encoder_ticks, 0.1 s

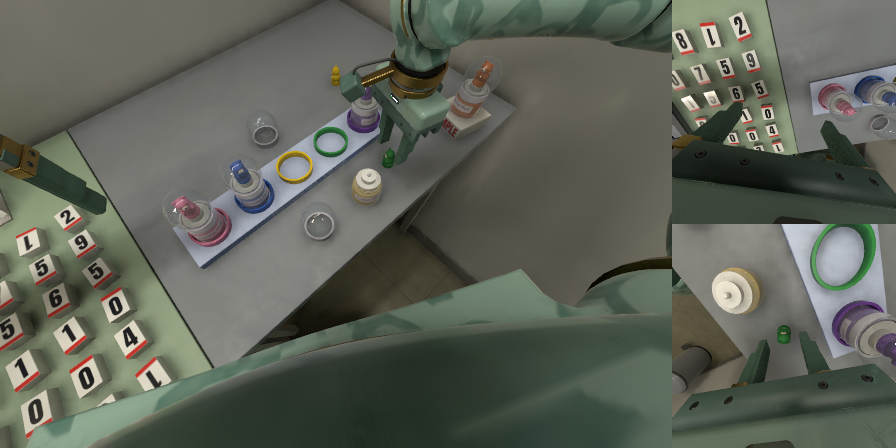R joints 107 51 -92 124 124 -107 5, 451 -199 849, 0 0 -100, 98 20 0, 42. L joints 104 63 -63 134 160 -139 127, 388 254 963, 1 0 -100, 1 -100 0, 110. Torso joints 186. Base. Camera 194 -17 1193, 38 -11 -92, -29 -96 0
3267,2627,998,3454,3459,829,2107,42,3237,2761,1329,3570,3873,470,3495,110,186,0,0,2048

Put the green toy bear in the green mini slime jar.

3225,2625,993,3451,3406,852,2096,42,3237,2761,1329,3570,3873,470,3495,110,186,0,0,2048
